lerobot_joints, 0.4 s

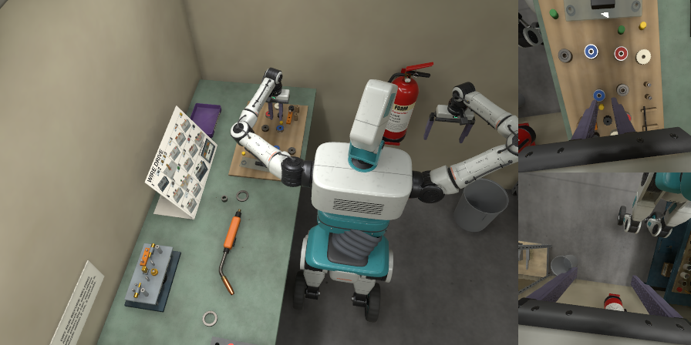R joints -16 128 24 112 -55 81 -147, 382 -336 219, 0 0 -100, 0 100 0, 128. L joints 74 53 -59 79 77 -105 21, 520 392 99, -1 -1 -100, 1 100 -1, 33. Torso joints 307. Base. Camera -831 107 1600, 55 17 -82, 19 -98 -7
{"right_j1.pos": -16.0, "right_j2.pos": 127.6, "right_j3.pos": 24.4, "right_j4.pos": 112.0, "right_j5.pos": -54.9, "right_j6.pos": 80.8, "right_j7.pos": -147.5, "right_grip.pos": 100, "left_j1.pos": 73.6, "left_j2.pos": 53.2, "left_j3.pos": -59.2, "left_j4.pos": 78.6, "left_j5.pos": 77.1, "left_j6.pos": -105.4, "left_j7.pos": 20.8, "left_grip.pos": 26, "t1.pos": 306.7, "forward.pos": 0.0, "left.pos": 0.0, "turn_left.pos": 0.0}

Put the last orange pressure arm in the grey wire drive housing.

{"right_j1.pos": -16.0, "right_j2.pos": 127.6, "right_j3.pos": 24.4, "right_j4.pos": 112.0, "right_j5.pos": -54.9, "right_j6.pos": 80.8, "right_j7.pos": -147.5, "right_grip.pos": 100, "left_j1.pos": 79.0, "left_j2.pos": 34.2, "left_j3.pos": -62.2, "left_j4.pos": 53.0, "left_j5.pos": 69.3, "left_j6.pos": -101.1, "left_j7.pos": 13.7, "left_grip.pos": 26, "t1.pos": 306.8, "forward.pos": -0.3, "left.pos": 0.0, "turn_left.pos": 0.0}
